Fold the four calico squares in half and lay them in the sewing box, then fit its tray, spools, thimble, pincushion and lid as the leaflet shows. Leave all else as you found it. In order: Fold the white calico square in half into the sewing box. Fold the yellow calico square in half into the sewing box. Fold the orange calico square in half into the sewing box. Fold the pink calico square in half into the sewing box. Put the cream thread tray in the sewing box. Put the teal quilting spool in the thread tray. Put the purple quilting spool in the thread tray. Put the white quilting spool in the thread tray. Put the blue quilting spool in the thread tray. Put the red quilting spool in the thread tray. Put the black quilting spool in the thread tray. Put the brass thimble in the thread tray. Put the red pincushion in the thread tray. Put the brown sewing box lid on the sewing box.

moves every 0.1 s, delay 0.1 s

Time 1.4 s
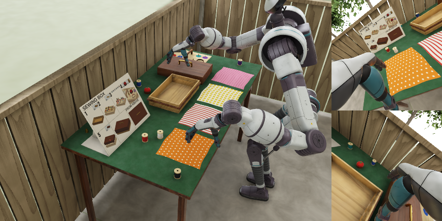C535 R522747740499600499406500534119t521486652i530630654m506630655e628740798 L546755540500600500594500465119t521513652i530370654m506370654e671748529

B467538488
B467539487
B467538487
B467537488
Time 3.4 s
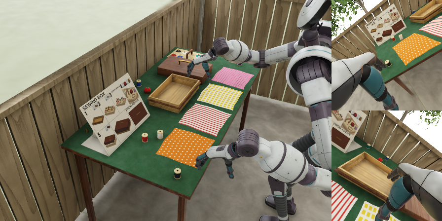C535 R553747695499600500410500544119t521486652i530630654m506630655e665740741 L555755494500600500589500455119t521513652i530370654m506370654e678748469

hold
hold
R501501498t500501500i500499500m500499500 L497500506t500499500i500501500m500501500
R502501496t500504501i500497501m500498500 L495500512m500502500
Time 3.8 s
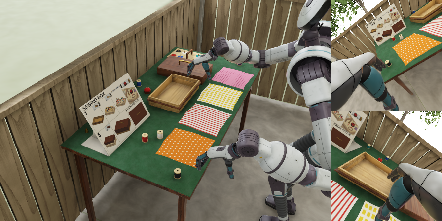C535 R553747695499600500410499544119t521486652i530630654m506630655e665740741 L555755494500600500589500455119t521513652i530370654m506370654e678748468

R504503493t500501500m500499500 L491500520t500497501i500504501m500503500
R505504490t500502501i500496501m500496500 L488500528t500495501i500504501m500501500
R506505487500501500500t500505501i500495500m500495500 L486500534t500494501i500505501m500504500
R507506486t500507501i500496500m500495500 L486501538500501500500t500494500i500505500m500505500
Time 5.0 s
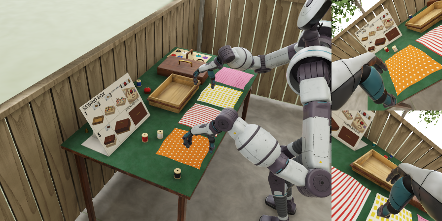C535 R561754680500600500411500546091t522502653i530613654m506614654e666747735 L541756536500600500589500454090t522496653i530386655m506385654e651747468

R506509488t500508500i500495500m500495500 L494503538500501500500t500495500m500505500e477502506
R506509488t500505500i500495500m500494500 L496503537t500496500i500505500m500506500
R506510488t500506500i500495500m500495500 L498504537501501501500t500496500i500507500m500505500
R507509488t500504500i500495500m500494500 L499504536501501501500t500495500i500509500m500506500
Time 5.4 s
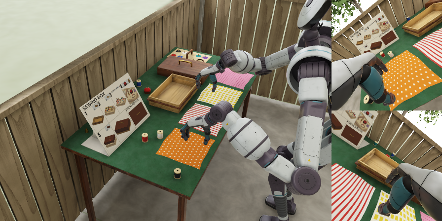C535 R563757675500600500412500547076t522509653i530606654m506607654e666750732 L538758552501600499588499453078t522490653i530392655m506392654e640747471

R506509488500501500500t500507500i500495500m500495500e500504496 L500504536t500492500i500510500m500505500
R506510488t500505500i500495500m500494500 L501505536t500495500i500504500m500506500
R506510489t500506500i500495500m500495500 L503506535t500497500i500505500m500505500
R506510490t500503500i500495500m500495500 L505505535501501500500t499497500i500504500m500505500
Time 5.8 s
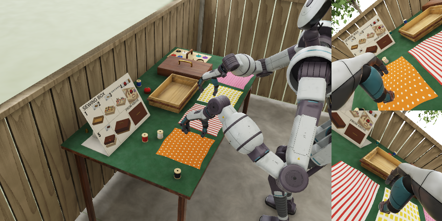C535 R566762669500600500412500548063t522516653i530599654m506600654e667752730 L538760568500600499588500452062t522483653i530402655m506399654e631749476

R505510490500501499500t500503500i500495500m500495500 L507506535t499496500m500505500
R505511489t500503500i500497500 L507509535500501500500t500496500m500504500e488515522
R505511489500501500500t500502500m500499500 L507511535500501500500t501500500i500502500m499500500
R505512490t500508499i500494499m500497499 L507513535t500495499i500504499m500501499
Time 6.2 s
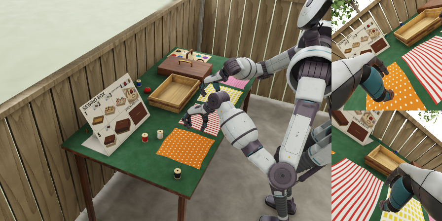C535 R568766665501600500413500549053t522520653i529593655m506594654e667755727 L540763583500600499588500452053t521480653i529406655m506406654e624754485

R506513490t500501500i501500500m500499500 L508515535501501500500t500499500i501500500m500501500
R505513491t500502500i500499500m500499500 L508516535t500498500i500501500m500501500
R505513491500501500500t500498500i500503500m500501500 L509517535500501500500i500498500
R505513491i500502500 L509518534
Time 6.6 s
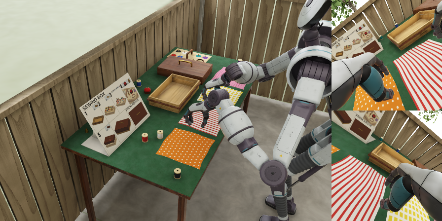C535 R571771661500600500413500549048t522524653i530591654m506593654e669758725 L544769598500600500587500451050t521477653i530408655m506407654e620761495

R504512492 L508516530
R503510494e502503498 L507513524501501501500
R502507496e501501500 L505509517
R502504497500501500500 L503506510
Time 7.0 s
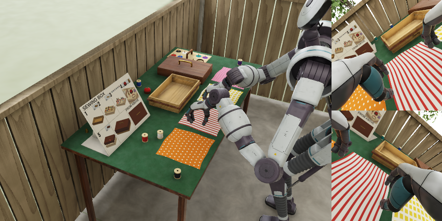C535 R572777657500600500413500550050t522523653i530593654m506593654e671761723 L547776611500600500586500450050t522477653i530407654m506407654e620767505

R501502499 L501503504
L501501501
hold
L500500500
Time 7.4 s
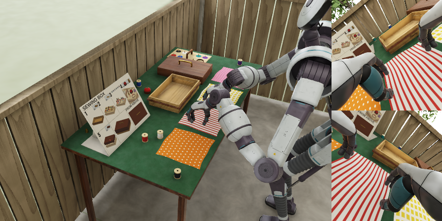C535 R573778657500600500414500551050t522523653i530593654m506593654e671761722 L548778614500600500586500449050t522477653i530407654m506407654e620769507

L500501500
R501503500500500501500 L500504500
R501507500 L501507500
R501508500501500501500 L502508500501500501500
R501507501501499502500 L501508501
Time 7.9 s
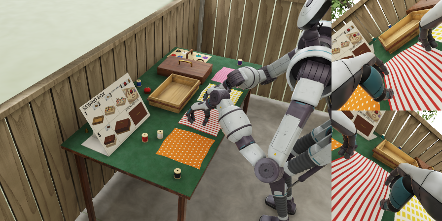C535 R573779657500600500414500551050t522523653i530593654m506593654e672761722 L548779614500600500586500449050t522477653i530407654m506407654e621769507

R501508500 L501508501
R501508501500500501500 L501507500500500501500
R500506500 L500506500
R500504500 L500504500
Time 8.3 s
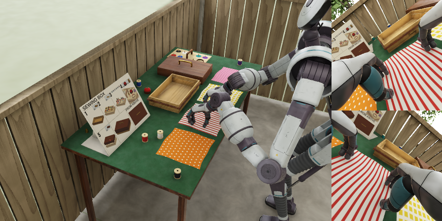C535 R573783657498600501414497550050t522523653i530593654m506593654e675762723 L549783615498600501586502449050t522477653i530407654m506407654e624770506

R500503499 L500503500
R501504500 L500503500
L500503500
R500503500 L499503500
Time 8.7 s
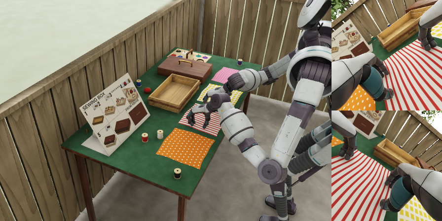C535 R573783657498600501414497550050t521523653i530593654m506593654e675763723 L549784615498600501586502449050t522477653i530407654m506407654e625770506

L499504500t500501500
Rt499499501
L500503500
hold
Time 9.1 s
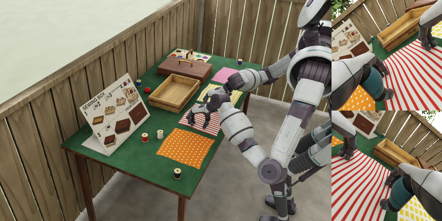C535 R573783657498600501414498550049t521523653i530593654m506593654e675763723 L549784615498600501586502449050t522477653i530407654m506407654e624770506

Lt500501501
hold
Rt500498500
L499503500
Rt500501500i500499500m500499500 Lt500499500i500501500m500501500
Rm500500501 Lt500498500m500501500
Rt501509499i500496500m500498500 Lt500491499i500505500m500502500
Rt501516497i500491499m500495499 Lt501485497i500509499m500504499
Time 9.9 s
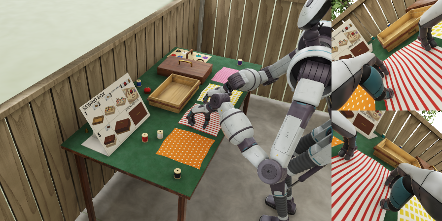C535 R573783657498600501414498550048t521524653i530592654m506593655e675763723 L549784615498600501586502449048t522476653i530408654m506407654e624770506

Rt502520496i500489498m500494498 Lt501480496i500511498m500506499
Rt502522495i500487497m500492498 L499502500t502479495i500512497m500508498
Rt501511498i500492499 Lt501490498i500506499m500506499
Rt500507498i500494499m500494499 L500501500t500492498i500506499m500505499
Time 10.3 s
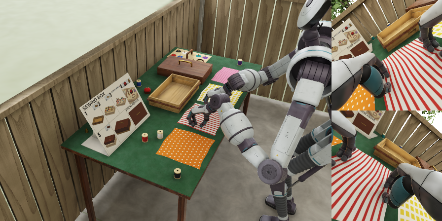C535 R573784657498600501414497550014t523547649i530578652m506585652e675763723 L548785615498600501586502449016t523454649i530422652m506415653e625770506

R501502500t499500501i500498501m500497501 L500502500t498516505i500492503m500498502
Rt499496502i500501501 L500502500
R500504500t499494503i500503501 L500504500t499516504i500490503
Rt499494502i500502501m500499501 L500505500t499515502i500494501
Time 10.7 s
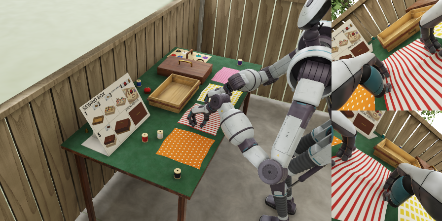C535 R573784657497600501414497550011t523547650i530576652m506581653e676763723 L548785615498600501586503449024t522460652i530417654m506415654e625770506

R500504500t499493503i500503502 Lt499516502
Rt499492503i500503502m500500501 L500504500t499516502i500495500
R500504500 Lt499509502i500500501m500501500
R500504500t499491502i500504501 Lt500502501i500503500
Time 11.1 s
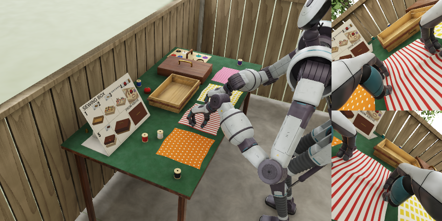C535 R573784657497600501414497550012t522546651i530576654m506581654e676763723 L548784615498600501586502449033t522467652i530412655m506414654e625770506

R500503500t499489502i500506501m500502500 L501504499t501492499i500509498m500503499
Rt499488502i500506501 Lt501484497i500512497m500505499
Rt499489502i500505500m500502500 L500503500t501484496i500510497m500505498
Rt499489502i500504500 Lt499507502i500495502m500499501
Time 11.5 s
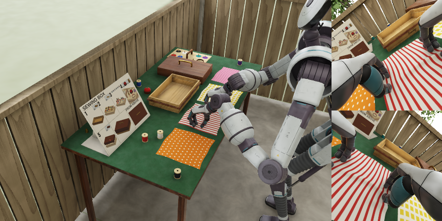C535 R573784657497600501414497550020t522541651i530581654m506582654e675763723 L549785614498600501586502449015t522457651i530424653m506419653e625770506

Rt500493502i500500501m500499500 Lt499512503i500494502m500499501
Rt500497501i500499500m499500500 L500502500t499509503m500498502
Rt500504500i500495499m500498500 Lt500500501i500501500m500501500
R501503499t501511498i500491498m500496499 Lt500496499i500505499m500502499
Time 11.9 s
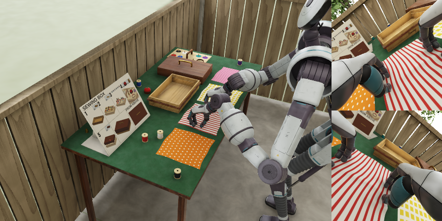C535 R573783657497600501414497550022t522540652i530582655m506582654e675763723 L549785615498600501586502449020t522459652i530420654m506418655e625770506

Rt501514496i500489497m500494498 Lt501495499i500506499m500503499
Rt502520494i500487496m500492498 Lt501489497i500508498m500505499
R499502501t501512496i500492498 Lt501489497
R499502500t500504499i500496499m500497500 L499502500i500504499m500503499
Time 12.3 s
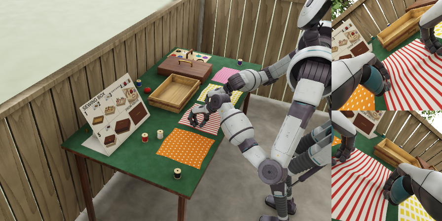C535 R573784657497600501414497550000t523554649i530571652m506575652e676763723 L549785614498600501586502449006t522452650i530428652m506422653e625770506

R500503500t500501500i500498500m500500501 L500502500t499513504i500493503m500499502
Rt500498501i500500501m500501501
R499500500t500497502 L500501500i500492502m500498502
L499502500t499510502i500494501
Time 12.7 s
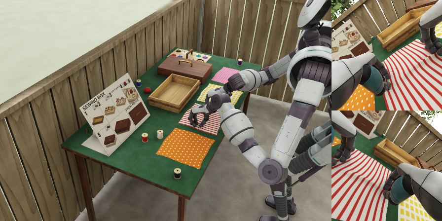C535 R573784657497600501414497550000t523552650i530571653m506574653e676763723 L549785615498600501586503449011t522456652i530425654m506423654e625770506

R499501500 Lt499510502i500495501m500498501
Rt500501500i500499500m500499500 Lt499510502i500498500
Lt499509502m500499500
Rt500499501i500500501m500500501 Lt499511502i500499500
R500499500t499497501i500502501 L500501500t499511501m500499499
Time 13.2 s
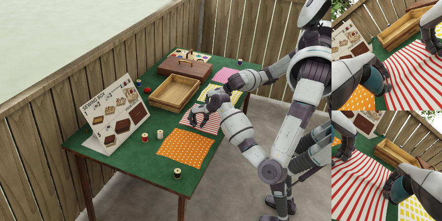C535 R573784657497600501414497550001t522551651i530571653m506574653e675763722 L548784615498600501586502449019t522460653i530420655m506421655e625770506

R499497500499500499500t499496501 L501499500499500499500t499511501
R499496501499499498500t499493501i500504500m500502500 L501497499499499499500t499510501i500498500m500497500
R499496501t500494501i500502500m500501500 L500496500499499499500t500503500
R499497501500500499500t500490502i500506501m500505501 Lt501500499i500495500m500495500
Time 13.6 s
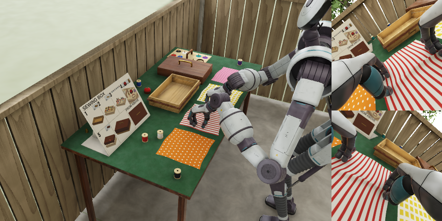C535 R573783657499600500413499550006t522547652i530573654m506574654e675763722 L549784614499600500587501450032t521471654i530419655m506419654e624770507

R498498500499500499500t500494501i500503501m500502501 L500499500500499499500t501496499i500498500m500498500
R498499501499499499500t500493500i500505500m500505500 L500499500500499499500t501500500i500496500m500496500
R497499502500498499500t500498500i500501500m500501500 L500499500499499499500t501500500
R497499502t500496500i500504500m500503500 L500500501499498499500t500504500i500495500m500495500
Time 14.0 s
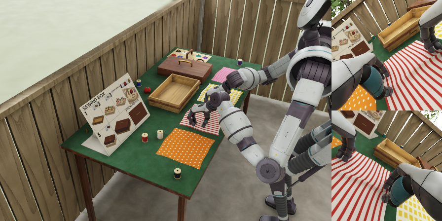C535 R572782657500600499413501549020t521538653i530578655m506578655e674762723 L549783614500600500587500451035t521470653i530415655m506415655e623770508

R496499502500499499500t500498500i500502500 L501500501t500501500i500499500m500499500
R496500502499499499500t500495500i500505500m500505500 L501500501500499499500t500503500i500497500m500496500
R496499502t500493500i500507500m500507500 L501500501500499499500t500506500i500494500m500494500
R498500501500499500500t500490500i500510500m500510500 Lt500509500i500491500m500491500
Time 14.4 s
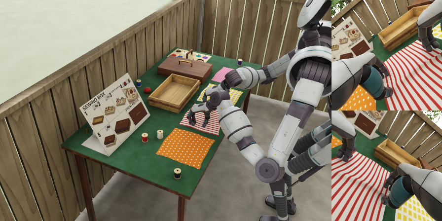C535 R571781658502600499412502547027t521534653i530582654m506582655e673761723 L549783615501600499588498453041t521473653i530412655m506411655e622771509

R499500501t500489500i500511500m500510500 Li500493500m500493500
Rt500489500i500510500m500510500 Li500496500
Lt500502500
hold
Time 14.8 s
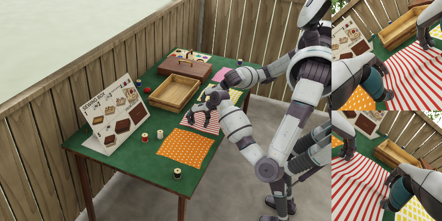C535 R570781658502600499411502546053t521521653i530595655m506595655e673761723 L549783615502600499588498453058t521481653i530403655m506402655e622771510

hold
hold
R500502500 L500502500
R500503499 L500503500
R500504499 L500504500
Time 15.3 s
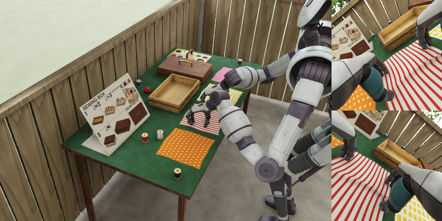C535 R570781658502600499411502546059t521518653i530598655m506598655e673761723 L549783615502600499588498453060t521482653i530402655m506402655e622771510

R500504500 L500504500
R500504500 L500504500
R500504500 L500504500
R500504500
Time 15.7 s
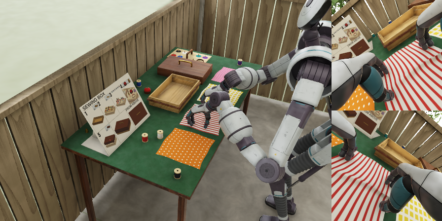C535 R570783658502600499411502546059t521518653i530598655m506598655e673762723 L549784615502600499588498453060t521482653i530402655m506402654e623771509

R500505500m500501500
Ri500501500 L500504500
hold
hold
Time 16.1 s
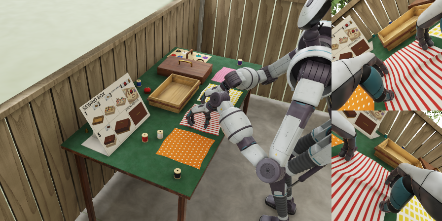C535 R570783658500600500411501547059t521517653i530597654m506597654e674762723 L549784615501600499588499453060t521482653i530402655m506402654e624771509

hold
Ri499502501m500502501 Li500499500
Lm501499501
L500504500
hold
Ri500503500
Rm501502500
hold
L500504500500500499500
R500504500500500500500 L500504500500500500500
L500504500500500500500
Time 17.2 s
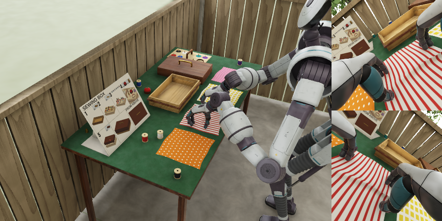C535 R570783658500600500411500546060t521517653i529598655m506599654e674762723 L549784615500600500589499454060t521482653i530402655m506402654e624771509

R500504500500500500500i501503500 L500504500500500500500m500499501
Rm500500501
Lm499498500
Rm499500500
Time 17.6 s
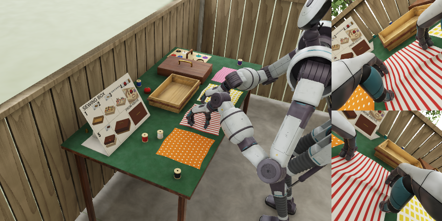C535 R570783658499600500411499546061t521518653i530600655m506599654e674762723 L549784615499600500589501454060t521482653i530401655m506402655e624771509

R500505500i500499500
Rt501501500 L500504500
Ri500498500 Li500501500
hold
Ri499498500m500500501
Ri499497500 Lm500499501
hold
Lt501500500
hold
Rt501502500i500497500m500498500 Lt501498500i500502500m500502500
R500504500t500505500i501495500m500495500 Lt500495500i500505500m500505500
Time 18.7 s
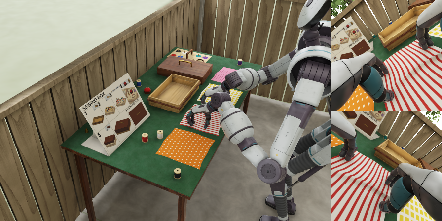C535 R570783658499600500411499546060t521517653i529598655m506598655e674762723 L549784615499600500589500453060t521482653i530402655m506402655e624771509

Rm500495500 Li500505500
Rt500505500i500495500m500495500 Li500505500m500505500
R501505500t500505500i500495500m500495500 Lt500495500i500506500m500505500
Ri500495500m500495500 Lm500505500
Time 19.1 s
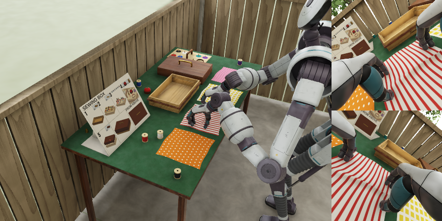C535 R570783658499600500411499546053t521520653i530595655m506592655e674762723 L549784615500600500589500454053t521480653i530407655m506406654e624771509

Rt500505500i500494500m500495500 Lt500495500i500506500m500505500
R500504500t500505500i500494500m500495500 Lt500495500i500506500m500505500
Rt500505500i500494500m500495500 Lt501494500i500507500m500505500
R500505500t500505500i500493500m500494500 Lt501494500i500507500m500505500
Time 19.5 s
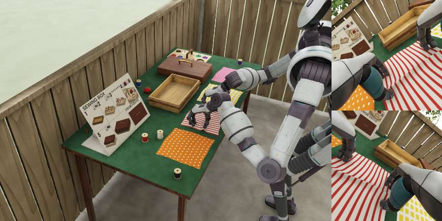C535 R570783658499600500411499546045t521523653i530591655m506586655e675762723 L549784615500600500589500454045t521478654i530412655m506413654e624771509

Rt500506500i500493500m500494500 Lt501494500i500508499m500505500
Rt500506500i500492500m500494500 Lt500494500i500509499m500505500
Rt500506500i500491499m500494500 Lt500493499i500508499m500505500
Rt500506500i500491499m500494500 Lt500493500i500505500m500505500
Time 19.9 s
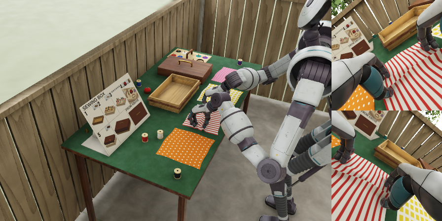C535 R570783658498600500411499546034t521528654i530586656m506579655e675762723 L549784615500600500589500454033t521474654i530421655m506419655e624771509

Rt500507500i500496499m500494500 L499504500t500498500i500505500m500505500
R499504500t500507500m500494500 Li500505500m500505500
R499504501t500508499m500494499 Li500506500m500505500
Rt501509499m500494499 Li500506500m500505500
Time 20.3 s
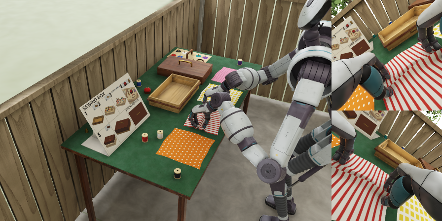C535 R570783658500600499411500546023t521532654i530581655m506571655e674762723 L549784615500600500589500454027t521473654i530427655m506426655e624771509

R500505501t501509499m500494500 Li500507500m500505500
Rt500508499m500495500 Li500508499m500505500
Rt500508499m500495500 Li500504499m500505500
R499504501t500508499m500496500 Lm500506500
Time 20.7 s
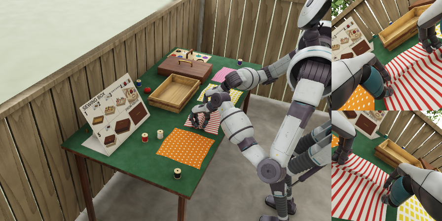C535 R571783658500600499411500546014t521537654i530581655m506564655e674762723 L549784615499600500589501454019t521472654i530433655m506432655e624771509

Lm500506500
Rt500506500 Lt500495500i500501500m500501500
Rt500506500 Lt501480496i500511496m500504497
R500505500t500507499 Lt503466491i499520492m501508495
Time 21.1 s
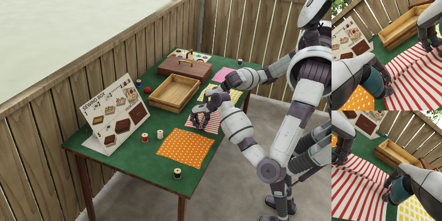C535 R570783658500600499411500546009t521542654i530581655m506561655e674762723 L549784615500600500589500454014t521470654i530435655m506437655e624771509

Rt500509499 Lt504461486i498524489m501511494
R499505501 Lm501510495
Rt501509499 L499504500t504467487i498522490m501509496
R499504501t501510499 Lt504468487i498523489m501508497
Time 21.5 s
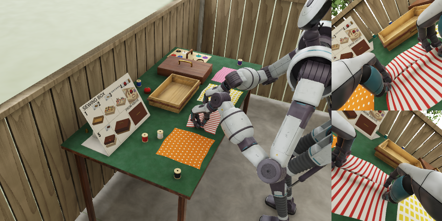C535 R571783658500600499411500546006t521545655i530581655m506562655e674762723 L549784615500600500589500454000t521458652i531441653m507443651e624771509

Rt501513496i500495499m500496498 Lt504467486
R499505501t503526490i500486496m501491495 Lt505465486i498522489
Rt504538482i499478492m501486492
Rt504537482i499481493m502486492
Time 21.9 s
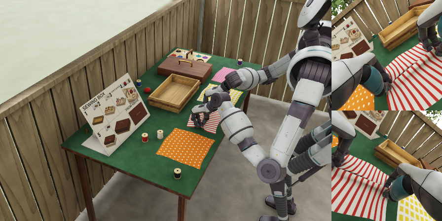C535 R570783658499600500411500546000t523553653i530573652m505562655e674762723 L549784615500600500589500454000t521459652i530443653m509444652e624771509

Rt503533483 L500504500
Lt504464485
hold
R499505500
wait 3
